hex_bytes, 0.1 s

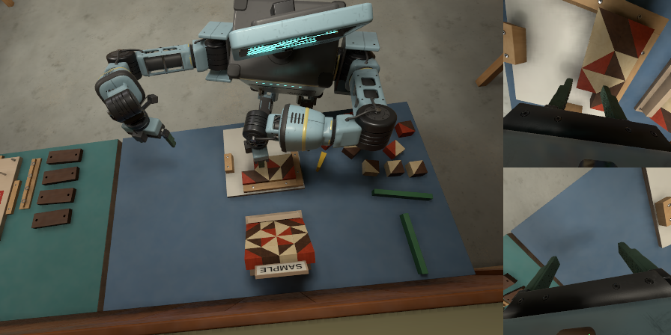R -398 766 433, 0 100 1, 98 0 -20, 110. L -47 843 393, -1 100 1, 16 1 -99, 53. Base. Camera 937, -8 92 39, 100 9 0

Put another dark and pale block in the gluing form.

80080080080080080000080080080080080080084A80D75D862
